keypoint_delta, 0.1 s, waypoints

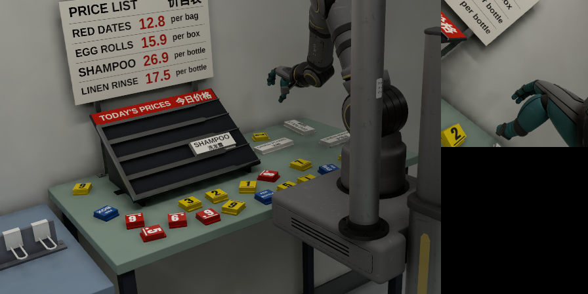R 136 414 1594, -27 80 54, -35 -60 72, 54, tips 13 6 105, 17 72 105, 4 73 105. Base. Camera 574, -2 34 94, 100 7 0

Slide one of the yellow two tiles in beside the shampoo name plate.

R500500500501503498498498504t499500500i500500500m499500500 B517471486
